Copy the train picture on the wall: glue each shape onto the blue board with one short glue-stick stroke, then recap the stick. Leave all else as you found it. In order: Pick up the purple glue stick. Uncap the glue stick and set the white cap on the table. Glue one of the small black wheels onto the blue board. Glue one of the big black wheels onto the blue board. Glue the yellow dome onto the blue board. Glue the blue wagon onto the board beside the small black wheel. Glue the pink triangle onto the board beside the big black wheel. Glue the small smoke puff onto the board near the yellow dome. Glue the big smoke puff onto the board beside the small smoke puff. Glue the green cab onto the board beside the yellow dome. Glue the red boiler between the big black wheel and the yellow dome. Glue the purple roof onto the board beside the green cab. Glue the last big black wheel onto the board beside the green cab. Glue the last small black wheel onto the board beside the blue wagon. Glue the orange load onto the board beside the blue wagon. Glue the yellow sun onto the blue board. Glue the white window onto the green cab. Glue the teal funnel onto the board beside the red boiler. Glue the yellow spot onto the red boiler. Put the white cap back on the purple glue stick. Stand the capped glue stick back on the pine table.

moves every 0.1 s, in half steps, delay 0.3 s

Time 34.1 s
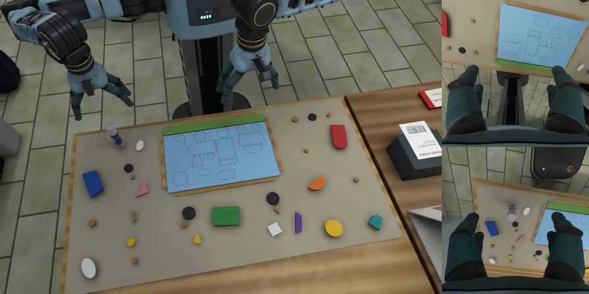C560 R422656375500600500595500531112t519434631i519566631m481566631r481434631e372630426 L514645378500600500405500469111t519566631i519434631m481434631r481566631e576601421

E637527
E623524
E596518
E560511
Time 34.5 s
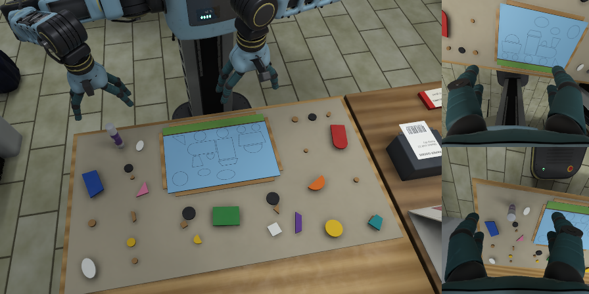C560 R422656375500600500595500531112t519434631i519566631m481566631r481434631e372630426 L514645378500600500405500469111t519566631i519434631m481434631r481566631e576601421

hold
hold
hold
hold
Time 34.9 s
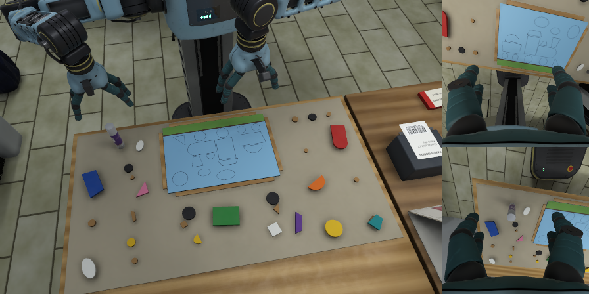C560 R422656375500600500595500531112t519434631i519566631m481566631r481434631e372630426 L514645378500600500405500469111t519566631i519434631m481434631r481566631e576601421

hold
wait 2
B506498497
B516494492
B529489485
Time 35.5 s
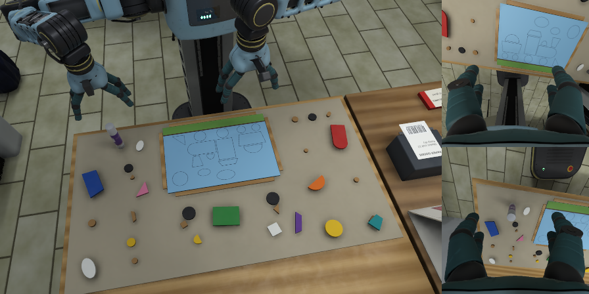C560 R422656375500600500595500531112t519434631i519566631m481566631r481434631e372630426 L514645378500600500405500469111t519566631i519434631m481434631r481566631e576601421

B539484480
B547481476
B551479474
B552479474
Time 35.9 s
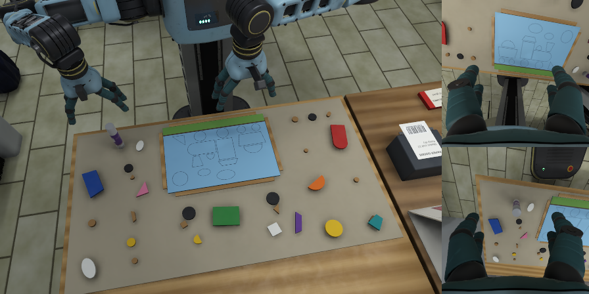C560 R418656369500600500596500528112t519434631i519566631m481566631r481434631e371630422 L510645369500600500404500472111t519566631i519434631m481434631r481566631e574601412

B549480475
B543483478
B535486482
B524491488
